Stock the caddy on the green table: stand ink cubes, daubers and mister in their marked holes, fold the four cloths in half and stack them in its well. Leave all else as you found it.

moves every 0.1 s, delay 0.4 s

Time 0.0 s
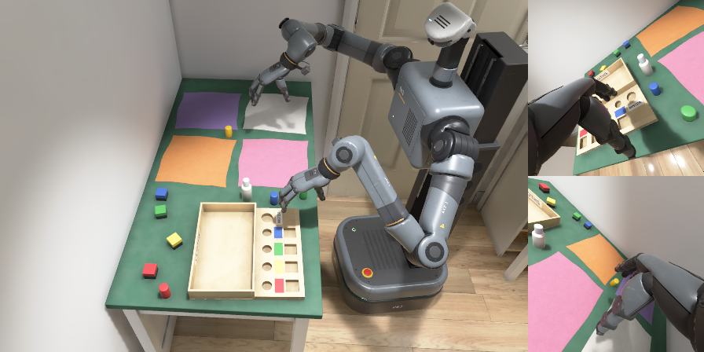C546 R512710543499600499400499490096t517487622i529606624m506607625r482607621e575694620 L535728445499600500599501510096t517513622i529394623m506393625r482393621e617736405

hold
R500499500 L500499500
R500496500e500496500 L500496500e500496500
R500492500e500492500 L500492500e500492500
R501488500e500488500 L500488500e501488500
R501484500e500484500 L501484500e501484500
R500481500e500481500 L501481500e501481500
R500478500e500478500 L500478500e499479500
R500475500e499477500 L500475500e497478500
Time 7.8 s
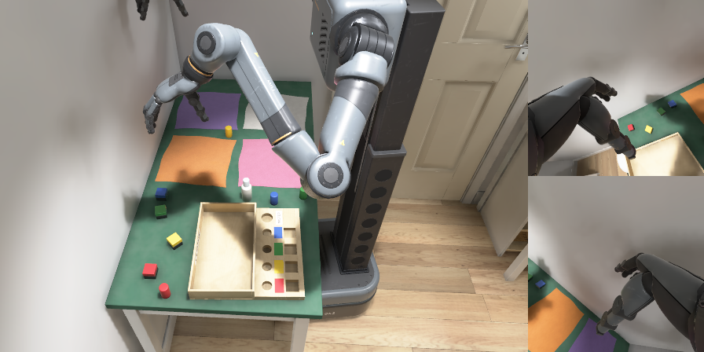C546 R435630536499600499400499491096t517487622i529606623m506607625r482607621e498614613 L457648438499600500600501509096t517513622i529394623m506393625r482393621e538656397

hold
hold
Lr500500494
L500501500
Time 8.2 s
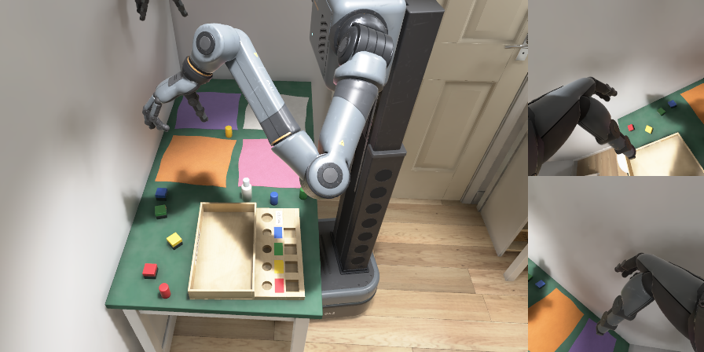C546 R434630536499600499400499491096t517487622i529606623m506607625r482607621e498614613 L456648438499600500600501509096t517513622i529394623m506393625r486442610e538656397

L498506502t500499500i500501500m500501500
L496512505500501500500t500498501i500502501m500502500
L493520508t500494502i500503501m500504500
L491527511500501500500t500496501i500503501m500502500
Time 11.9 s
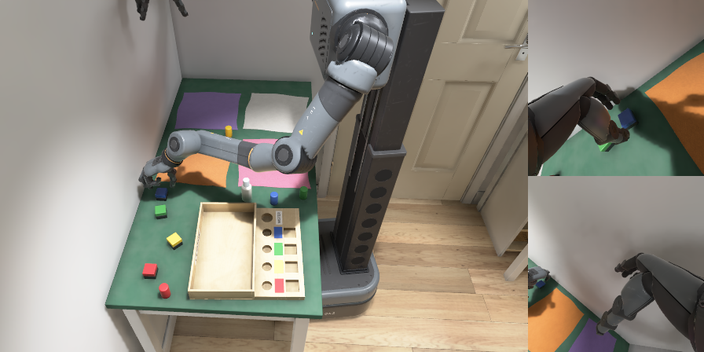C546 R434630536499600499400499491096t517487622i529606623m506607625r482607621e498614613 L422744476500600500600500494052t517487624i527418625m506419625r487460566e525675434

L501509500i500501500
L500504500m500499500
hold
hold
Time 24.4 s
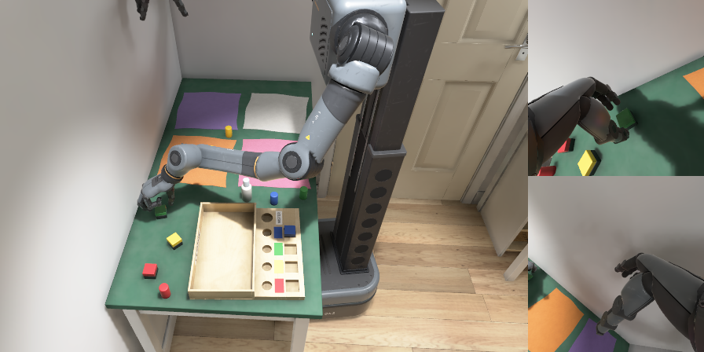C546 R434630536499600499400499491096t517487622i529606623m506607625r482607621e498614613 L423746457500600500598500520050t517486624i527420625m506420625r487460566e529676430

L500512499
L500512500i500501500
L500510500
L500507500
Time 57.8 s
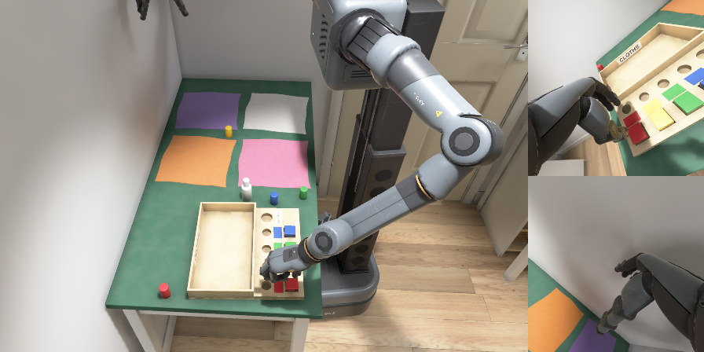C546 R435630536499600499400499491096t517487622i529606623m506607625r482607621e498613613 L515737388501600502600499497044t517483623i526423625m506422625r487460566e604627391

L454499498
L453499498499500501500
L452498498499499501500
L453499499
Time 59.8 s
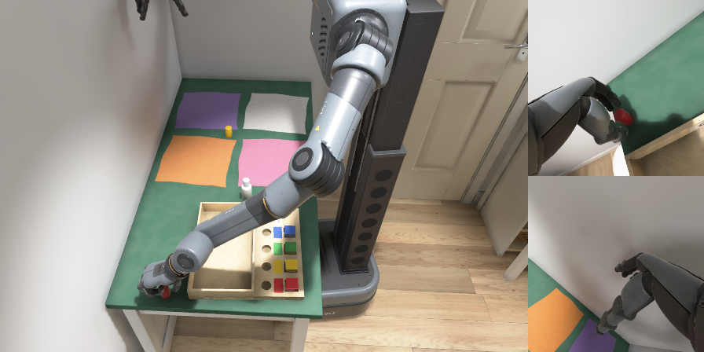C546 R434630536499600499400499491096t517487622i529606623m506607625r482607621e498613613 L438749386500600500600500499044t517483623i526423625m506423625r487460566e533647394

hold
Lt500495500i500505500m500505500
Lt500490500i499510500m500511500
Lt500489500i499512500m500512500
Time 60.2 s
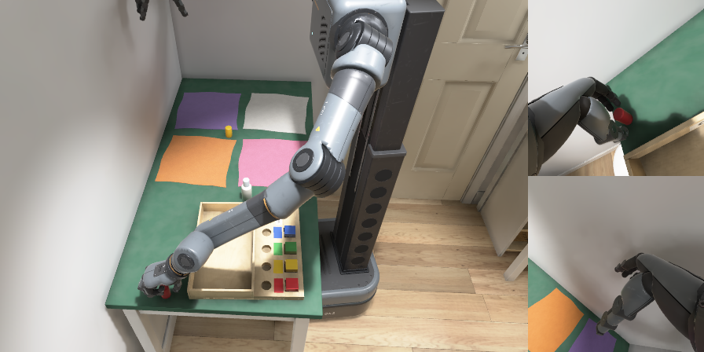C546 R434630536499600499400499491096t517487622i529606623m506607625r482607621e498613613 L438750386500600500600500499044t517483623i526423625m506423625r487460566e533648394

Lt500489500i499512500m500513500
Lt500490500i499505500m500506500
Lt501501500i500502500m500501500
Lt501498499i500504499m500500499r500500499
Lt501497498i500505498m500501498r500500497
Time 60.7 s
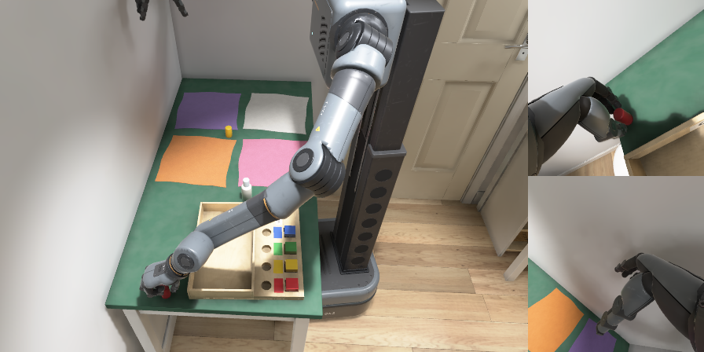C546 R434630536499600499400499491096t517487622i529606623m506607625r482607621e498613613 L438750386500600500600500499030t516477624i526430625m506431625r487460566e533648394

hold
Lt501493499i500506499m500503500r500500497
Lm500503500r500500497
Lt501493499r500500497
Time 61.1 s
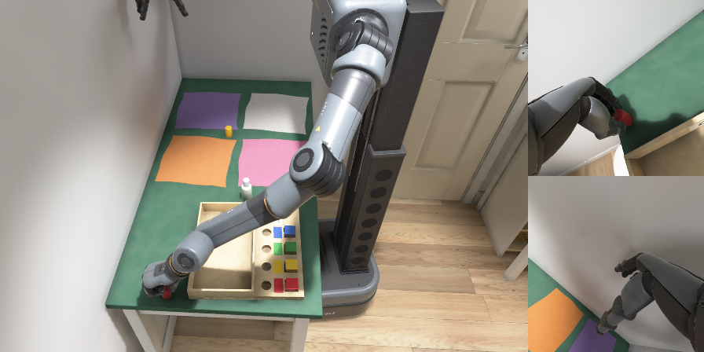C546 R434630536499600499400499491096t517487622i529606623m506607625r482607621e498613613 L438749386500600500600500499021t517473624i525435625m506438625r487460566e533648394

Lt501494499
Lm500501500r500499498
hold
L500497500r500499500
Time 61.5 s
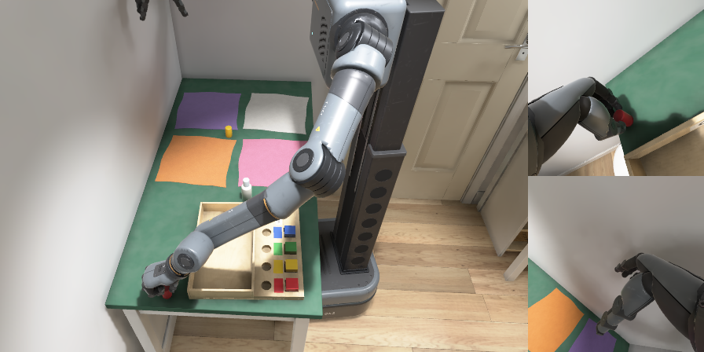C546 R434630536499600499400499491096t517487622i529606623m506607625r482607621e498613613 L438749386500600500600500499019t516473624i525436625m506440624r487460562e533648394

L500492500
L500485500
L500479500
L502473500
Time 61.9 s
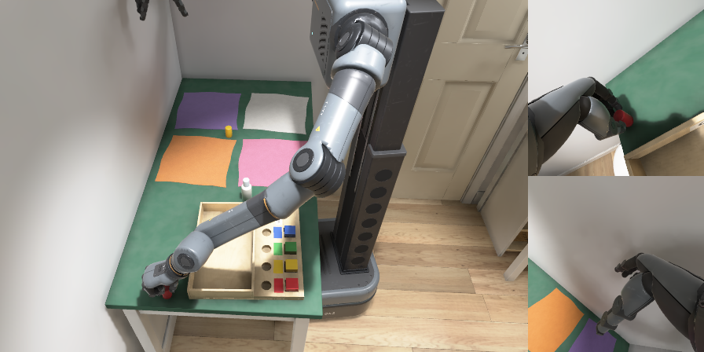C546 R434630536499600499400499491096t517487622i529606623m506607625r482607621e498613613 L438749386500600500600500499019t516473624i525436625m506440624r487459560e533648394

L506468501
L516471501
L530483502m500502499
L541494503t501493499
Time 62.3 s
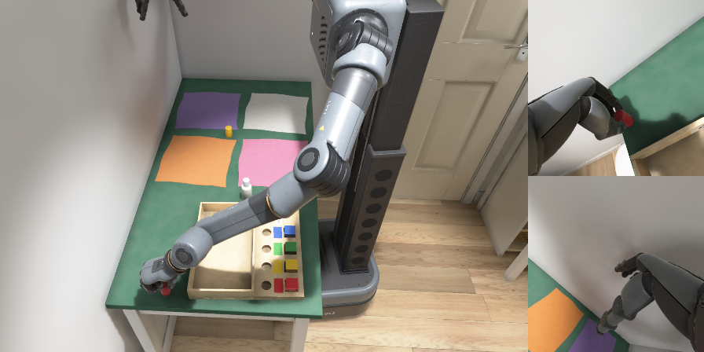C546 R434630536499600499400499491096t517487622i529606623m506607625r482607621e498613613 L438743385500600499600500499019t516473624i525436625m506440625r487459560e536645391

L544498503t501492498r500500499
L545500503501500499500m500502499
L545501503r500499498
L544501503
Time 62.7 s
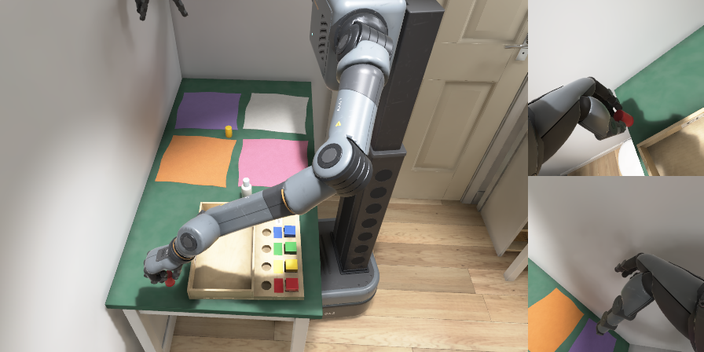C546 R434630536500600499400499491096t517487622i529606623m506607625r482607621e498614613 L445732386500600499600500499019t516473624i525436625m506440624r487459560e546637385

L544501503
L544501503
L544501503
L544500503
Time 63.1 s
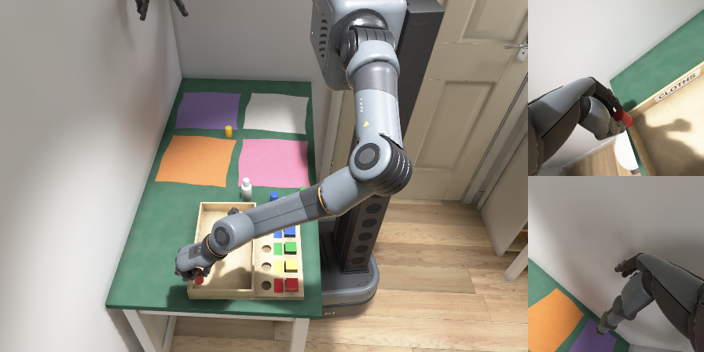C546 R434630536499600499400499491096t517487622i529606623m506607625r482607621e498613613 L464732387500600499600500500018t516472624i525436626m506440624r487458559e562632382

L544501503
L543503502
L540506502500500499500
L531512502
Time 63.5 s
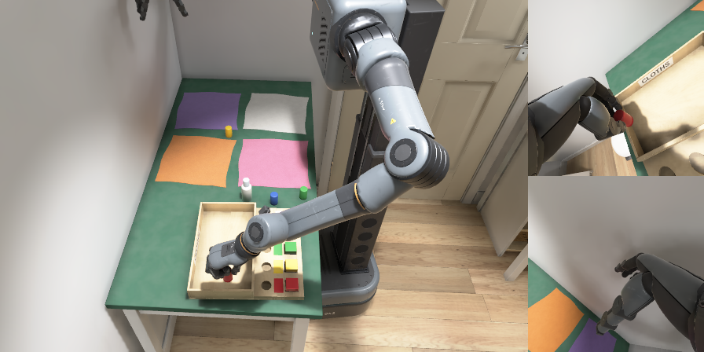C546 R434630536500600499400499491096t517487622i529606623m506607625r482607621e498614613 L483732388500600499600500500018t516472624i525436626m506440624r487458558e578629382

L517520500t501494499
L506523499t501495499m500501499r500500501
L501519500r500501501
L500512501
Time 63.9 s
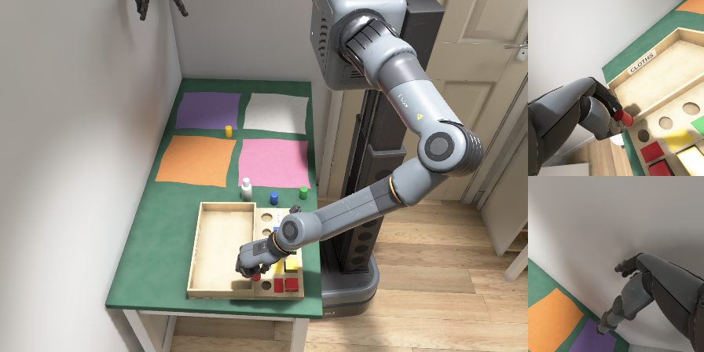C546 R434630536499600499400499491096t517487622i529606623m506607625r482607621e498614613 L501733389500600499600500500018t516472624i525436626m506440624r487458558e593627386

L500505501m500501500r500501501
hold
hold
hold
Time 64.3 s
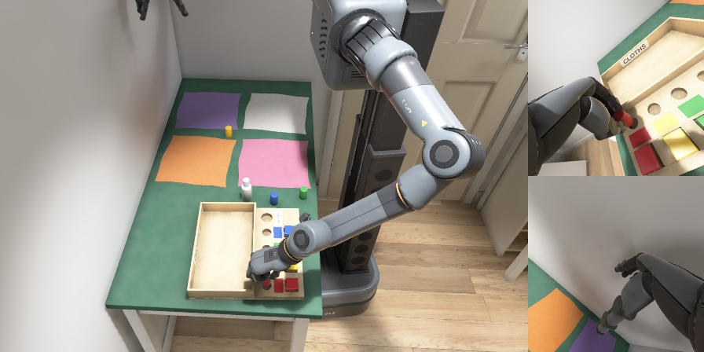C546 R434630536499600499400499491096t517487622i529606623m506607625r482607621e498613613 L506741389501600500600499499018t516473624i525436626m506440624r487458559e596634389

hold
L500501500
L500502500
L501503501
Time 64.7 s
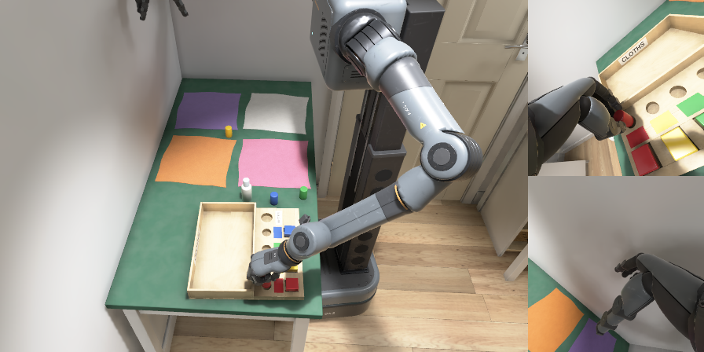C546 R434630536499600499400499491096t517487622i529606623m506607625r482607621e498613613 L506743389501600499600499499019t516473624i525436626m506440624r487459560e596635390

L501504501
L500504500
L499503500
L500504500
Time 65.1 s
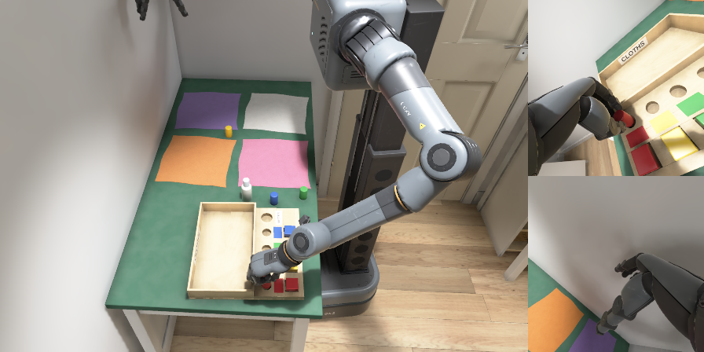C546 R434630536499600499400499491096t517487622i529606623m506607625r482607621e498613613 L506743389501600499600499500019t516473624i525436626m506440624r487459560e596635390

L501504500
L501504500
L500503500
L500503500
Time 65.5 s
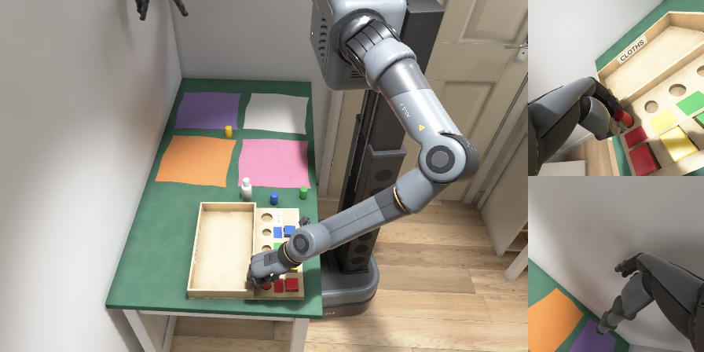C546 R434630536499600499400499491096t517487622i529606623m506607625r482607621e498613613 L506745389501600499600499499019t516473624i525436626m506440624r487459560e596637390

L500503500
L500503500
L500502500
hold
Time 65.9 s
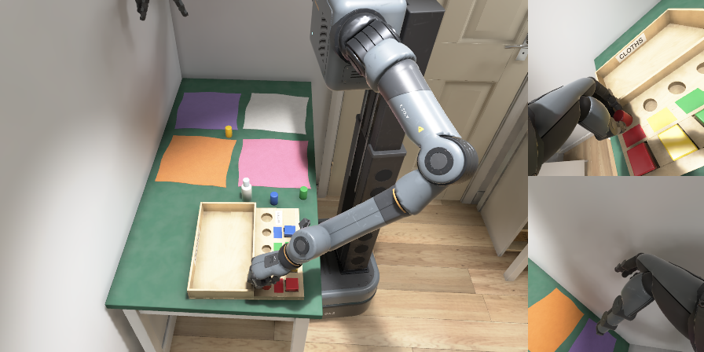C546 R434630536499600499400499491096t517487622i529606623m506607625r482607621e498613613 L506747389501600499600499500019t516473624i525436626m506440624r487459560e595638391

hold
L500500500t500497499i500503499
L500499500t500499500i500501500m500501500
Lt500501500i500499500m500499500
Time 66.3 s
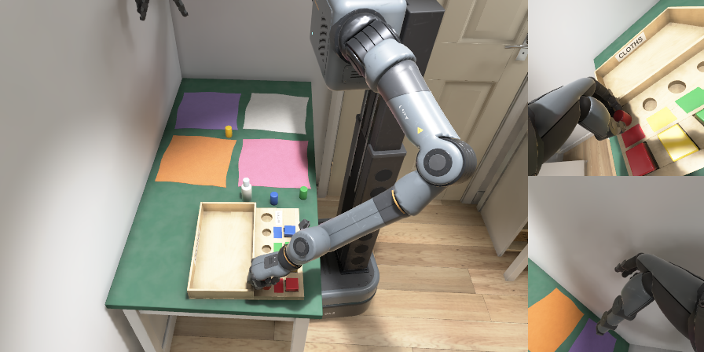C546 R434630536499600499400499491096t517487622i529606623m506607625r482607621e498613613 L506748389501600499600499500019t516473624i525436625m506440624r487459560e595639391

L500498500t500501500i500498500m500498500
Lt500502500i500498500m500497500
Lt500503500i500497500m500497500
Lt500505500i501493499m500491500r500501502
Lt501503500i501494499r500501504
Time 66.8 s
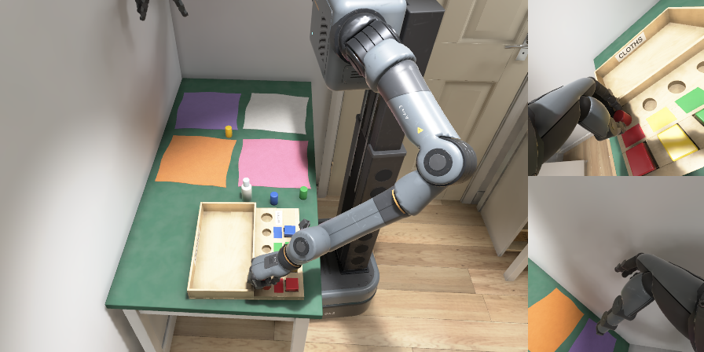C546 R434630536499600499400499491096t517487622i529606623m506607625r482607621e498614613 L506748389501600500600499500020t516474624i525435626m506440624r487459560e595639391

Lt501500500i500497500r500501505
Lm500496501r500500504
Li500501500r500500503
Lm500497501
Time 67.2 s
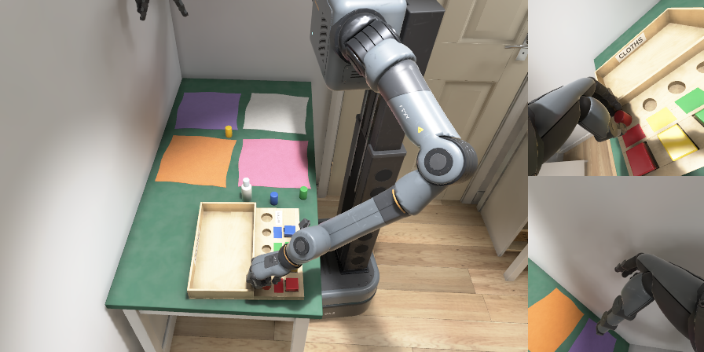C546 R434630536499600499400499491096t517487622i529606623m506607625r482607621e498613613 L506747389501600499600499500025t516477624i525433626m506437624r487459560e595639391

Lm500497501
hold
hold
Lm500498500
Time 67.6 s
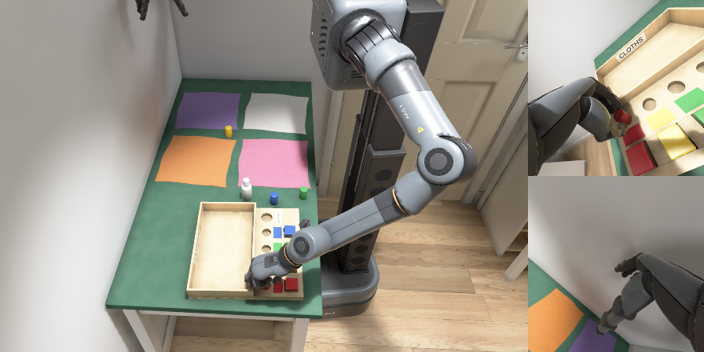C546 R434630536499600499400499491096t517487622i529606623m506607625r482607621e498613613 L506747389501600499600499500032t517478624i526428625m506430624r487460565e596639391

Lm500498500
hold
L500499500
L500493500
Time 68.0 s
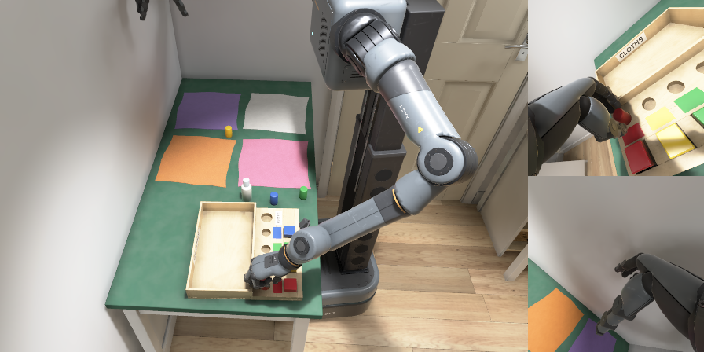C546 R434630536499600499400499491096t517487622i529606623m506607625r482607621e498613613 L506747389501600499600499500032t517477624i526429625m506429625r487460566e596639391

L500485500t500501500i500499500
L500475500m500501500
L500469502t500502500i500498500m500500499
L498465510m500500499
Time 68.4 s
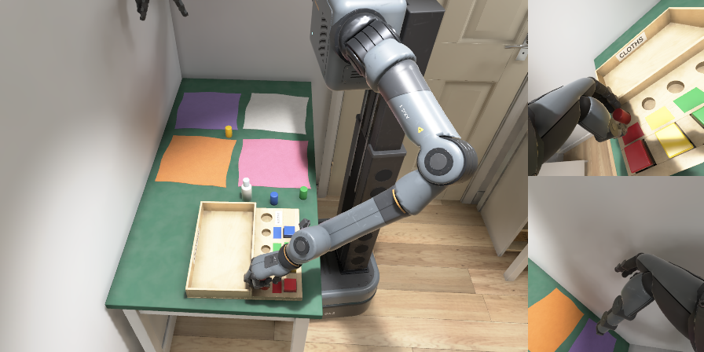C546 R434630536499600499400499491096t517487622i529606623m506607625r482607621e498613613 L506747389501600499600499500033t517477624i526429625m506427625r487460566e596639391

L495466520m500499500e499472494
L493477532500501500500t500501500e499486497
L491490541500502500500
L490497546
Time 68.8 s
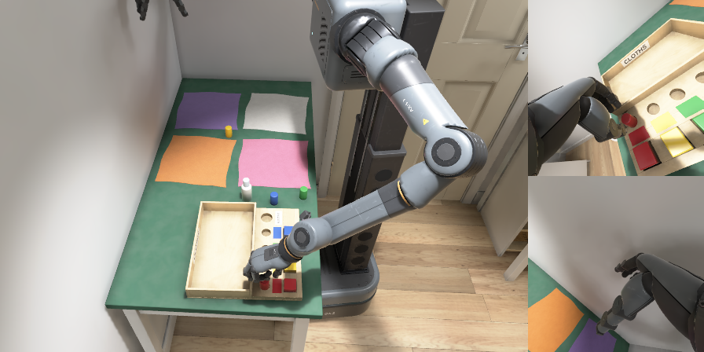C546 R434630536499600499400499491096t517487622i529606623m506607625r482607621e498613613 L506737390501600499600499500034t517478624i526428625m506427625r487460566e597630389

L490500546500501500500t500501500i500499500
L490500546501502500500
L490500546
L490500546500501500500
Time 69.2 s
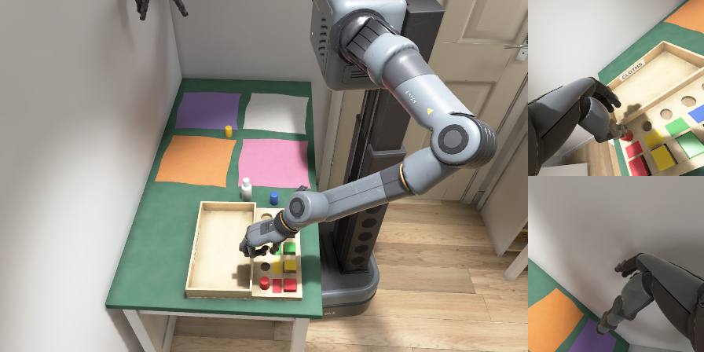C546 R434630536499600499400499491096t517487622i529606623m506607625r482607621e498613613 L504727402501600499600499498036t517479624i526427625m506426624r487460566e597624387

L490500546500502500500m500499500e489530507
L490500546e487531509
L490501546t500501500e487534512
L490500546500502501500
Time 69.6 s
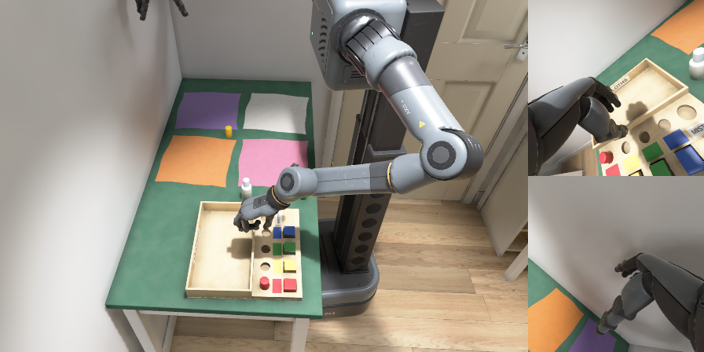C546 R434630536499600499400499491096t517487622i529606623m506607625r482607621e498613613 L499727422501600500600499497038t517480624i526426625m506426625r487460566e595635389

L490500546i500499500
L490500546501502500500
L490500546
L490500546500501500500
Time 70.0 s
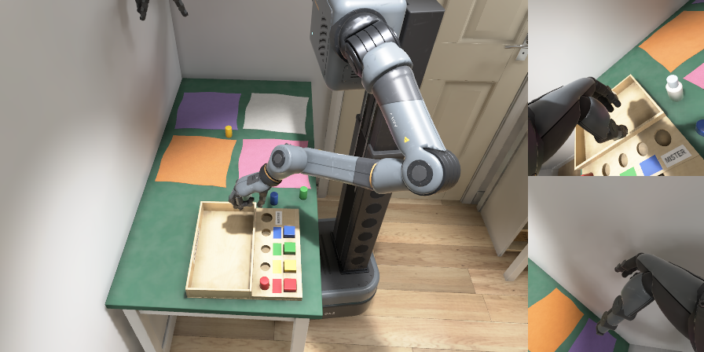C546 R434630536499600499400499491096t517487622i529606623m506607625r482607621e498613613 L495727443501600499600499495038t517480624i526426625m506426625r487460566e590649393

L491500546500501500500t500501500m500499500e479528526
L491500545500502500500e477525526
L490500545i500499500e478524529
L490500546501501500500e478522531
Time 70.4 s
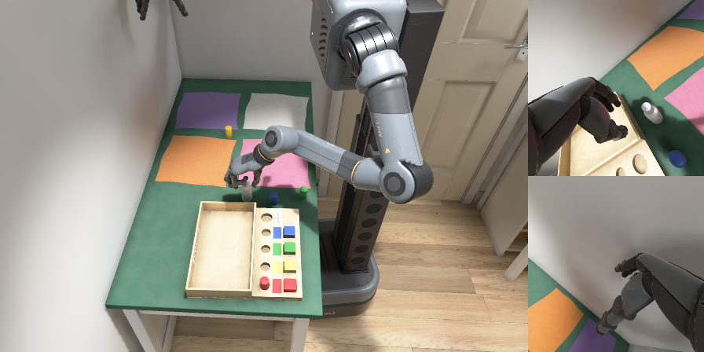C546 R434630536499600499400499491096t517487622i529606623m506607625r482607621e498613613 L491727463500600500600500492039t517481624i526425625m506426625r487460566e583665403

L490500546501501500500t500501500e477519532
L491500546500502500500
L491500546
L490500546
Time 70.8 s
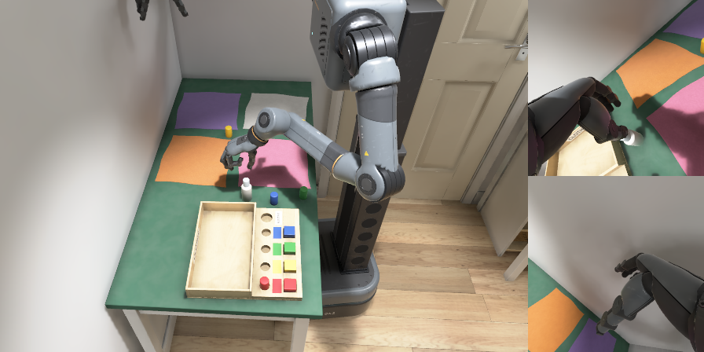C546 R434630536499600499400499491096t517487622i529606623m506607625r482607621e498614613 L486727483500600499600499490040t517482624i526425625m506425625r487460566e573676415

L490500546501501500500m500499500
L490500545501502501500e477504533
L490500545500502501500t500501500i500499500e477502532
L490500546e478500536
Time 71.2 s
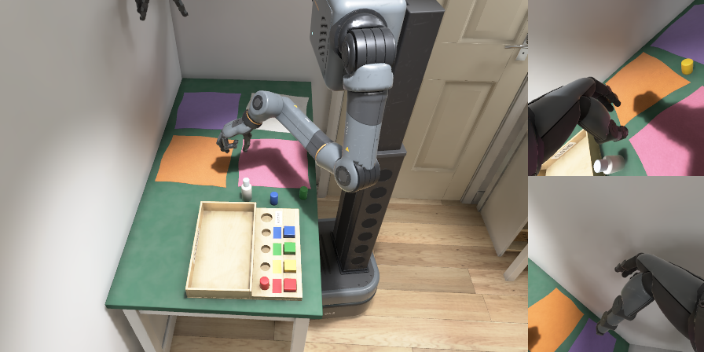C546 R434630536499600499400499491096t517487622i529606623m506607625r482607621e498614613 L482727503501600499599499488041t517482624i526424625m506425625r487460566e563684430

L492500542501501500500e478498531
L495499524e473494508
Le467491487
Le463488479
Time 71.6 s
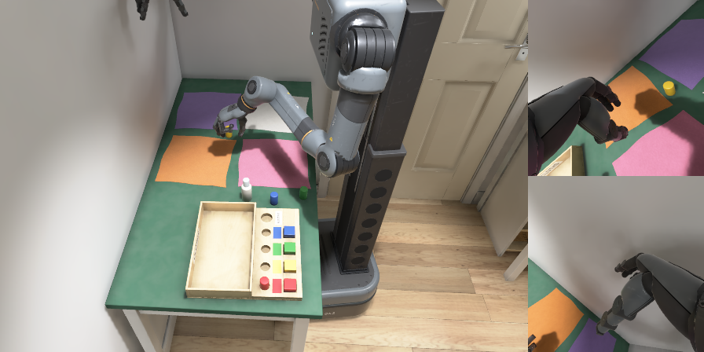C546 R434630536499600499400499491096t517487622i529606623m506607625r482607621e498613613 L478727520500600499599500487042t516482624i526424625m506424625r487460566e554686445

Le462485481
Le462482484
Le462480487
L500500501e464478490
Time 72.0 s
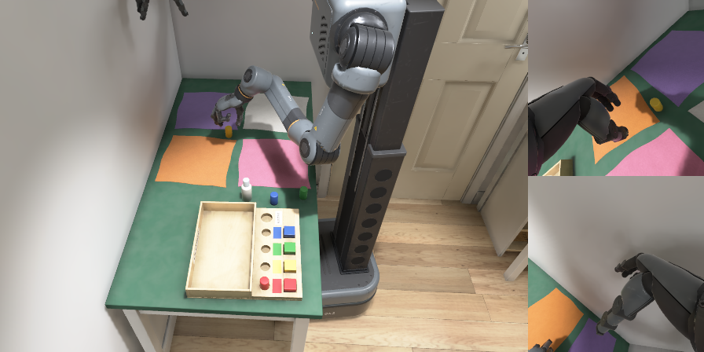C546 R434630537499600499400499491096t517487622i529606623m506607625r482607621e498613613 L476727535500600499599500486043t516483624i526423625m506424625r487460566e542684450

Le464475493
Le465472496
L500499499e466470499
L498499503e470472505
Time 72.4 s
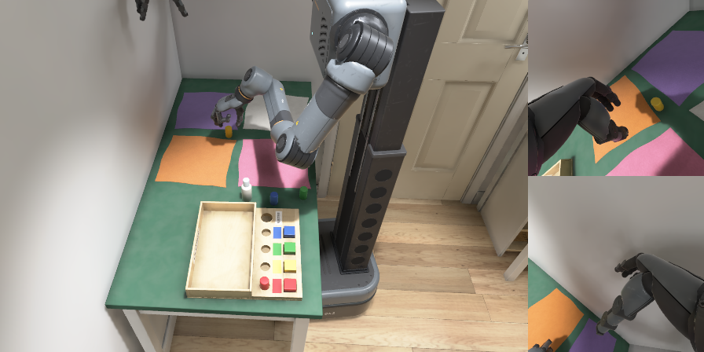C546 R434630536499600500400499491096t517487622i529606623m506607625r482607621e498614613 L476727534499600500599501486043t516483624i526423625m506424625r487460566e525677443

L495500521e481484522
L492502538500501499500e493497538
L492510543499502500500e501503543
L493520537e506505540
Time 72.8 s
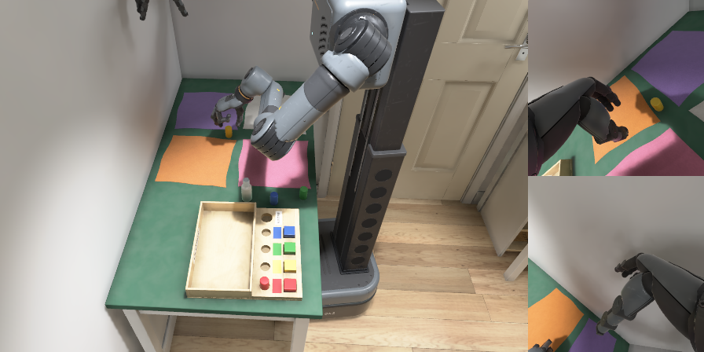C546 R434630536499600499400499491096t517487622i529606623m506607625r482607621e498613613 L476727534499600500599501485043t516483624i526423625m506424625r487460566e510665441

L496527524e509506531
L499528512501500500500e510507520
L500524506e509506513
L500517503
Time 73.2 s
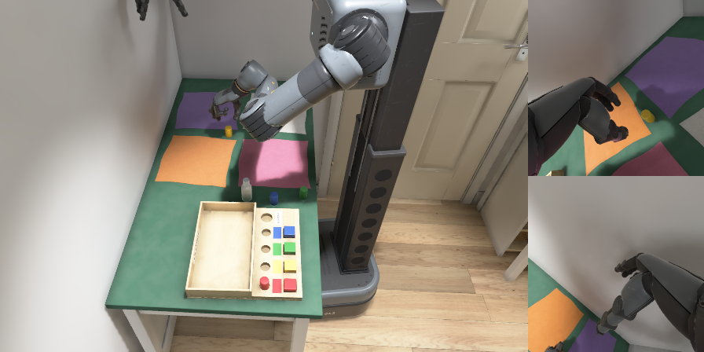C546 R434630536499600499400499491096t517487622i529606623m506607625r482607621e498613613 L473729547500600499599500484043t516483624i526423625m506424625r487460566e506661455

L500508501
hold
hold
L500500500
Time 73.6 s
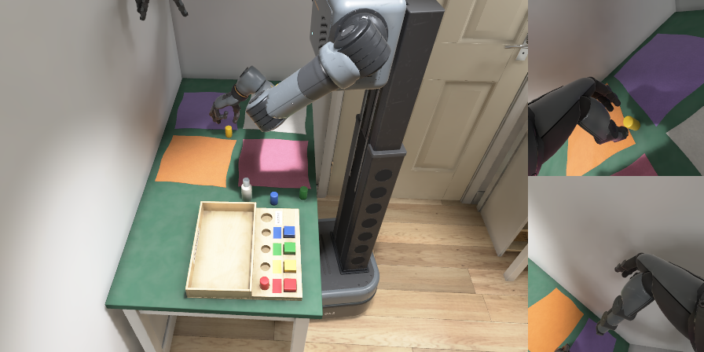C546 R434630536499600499400499491096t517487622i529606623m506607625r482607621e498614613 L472740555500600499599500484043t516483624i526423625m506424625r487460566e509664465

hold
L500501500
L500503500
L501505500
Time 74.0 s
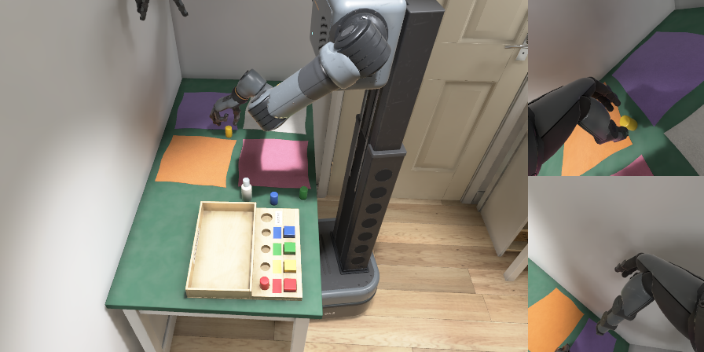C546 R434630536499600499400499491096t517487622i529606623m506607625r482607621e498614613 L472743555500600500599500484043t516483624i526423625m506424625r487460566e510664466

L501508500
L501510499i500501500
L501510499
L502510500
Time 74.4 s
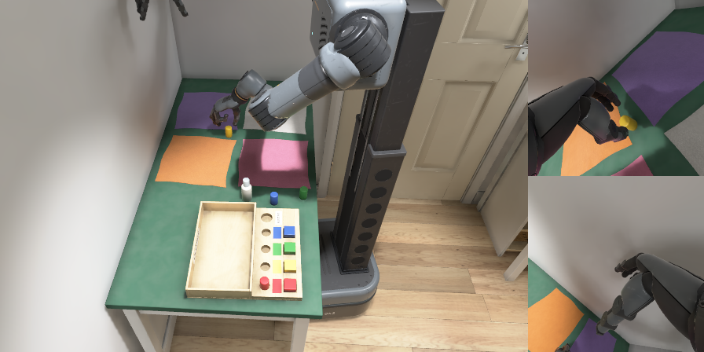C546 R434630536499600499400499491096t517487622i529606623m506607625r482607621e498614613 L471743555500600500599500484043t516483624i526423625m506424625r487460566e511665467

L501509500
L501506500
hold
hold
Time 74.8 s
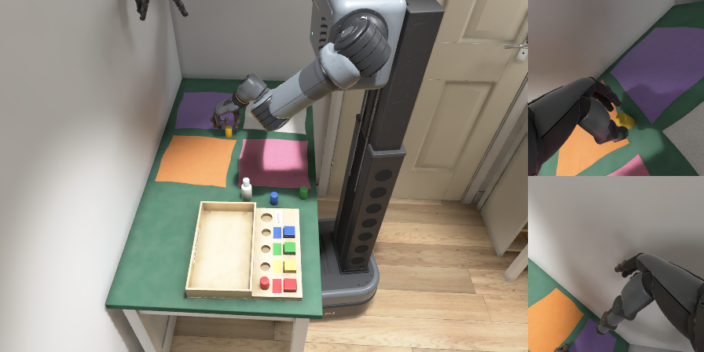C546 R434630536499600499400499491096t517487622i529606623m506607625r482607621e498614613 L472747555500600500599500484043t516483624i526424625m506424625r487460566e512666468

Lt500499500i500501500m500501500
Lt500493500i499507500m500506500
Lt500488500i499512500m500512500
Lt500488500i499513500m500512500
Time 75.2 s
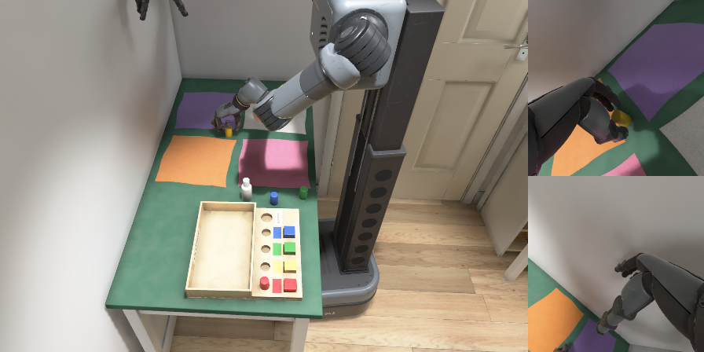C546 R434630536499600499400499491096t517487622i529606623m506607625r482607621e498614613 L472750555500600500599500484043t516483624i526424625m506424625r487460566e514667469

Lt500489500i499507500m500512500
Lt500502500i500504500m500506500
Lt501498499i500504499m500501499
L500501500t501493498i500505498m500501498r500500499
Lt501490498r500500497
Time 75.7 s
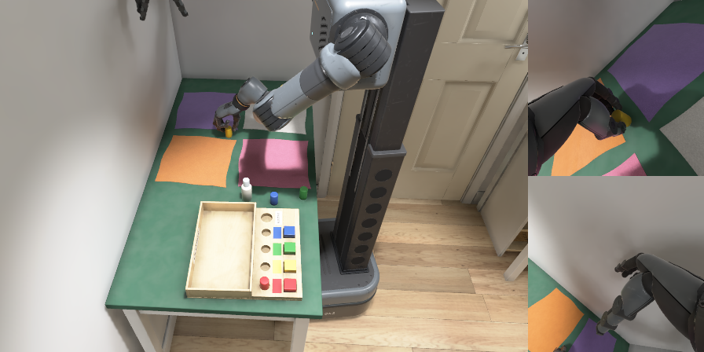C546 R434630536499600499400499491096t517487622i529606623m506607625r482607621e498614613 L472750555500600500599500484021t516473624i525435625m506435625r487460566e514667469

L500500500i500504499m500502499
Li500505499r500500497
Lt501493498r500500497
hold
